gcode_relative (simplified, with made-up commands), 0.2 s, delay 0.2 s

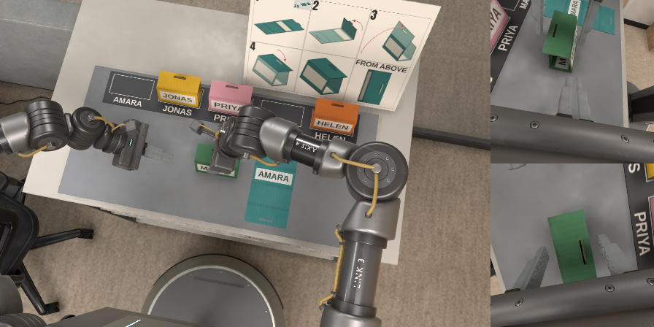R 514 28 845, 0 34 -94, 100 -2 -1, 72. L 483 141 870, -2 -77 -64, -100 2 1, 0. Base. Camera 269 -106 1879, 22 5 -97, 17 -99 -1

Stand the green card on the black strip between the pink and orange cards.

T1 G91 G1 X-0.5 Y0.5 Z0.4 A0.0 B0.0 C0.0 S47.3
